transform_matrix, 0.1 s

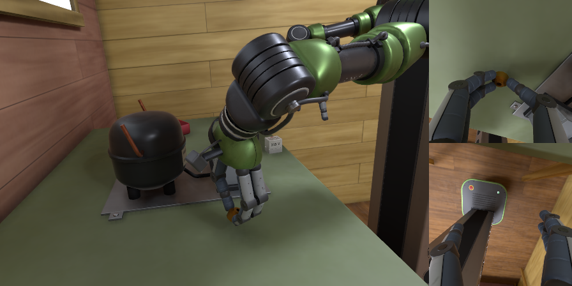R 160 -156 911, 0 0 -100, 26 -97 0, 126, tips 0 -75 146, 12 74 147, -12 74 147. L 499 345 893, 3 -9 -100, 47 -88 9, 17, tips 0 19 145, 12 -16 147, -12 -14 146. Base. Camera 564 766 1154, -8 -94 -32, -99 11 -8
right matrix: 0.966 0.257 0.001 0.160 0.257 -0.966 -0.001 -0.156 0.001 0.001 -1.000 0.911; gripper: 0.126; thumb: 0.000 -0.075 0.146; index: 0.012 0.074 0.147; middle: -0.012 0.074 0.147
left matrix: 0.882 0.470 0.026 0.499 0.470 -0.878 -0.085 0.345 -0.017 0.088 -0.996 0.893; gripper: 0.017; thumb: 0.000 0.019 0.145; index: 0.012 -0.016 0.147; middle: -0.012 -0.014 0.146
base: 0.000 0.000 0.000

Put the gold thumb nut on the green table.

right matrix: 0.966 0.257 0.002 0.160 0.257 -0.966 0.000 -0.156 0.002 0.000 -1.000 0.911
left matrix: 0.925 0.136 0.356 0.496 0.181 -0.979 -0.096 0.346 0.335 0.153 -0.930 0.895; gripper: 0.002; thumb: 0.000 0.004 0.139; index: 0.012 -0.002 0.141; middle: -0.012 -0.002 0.141
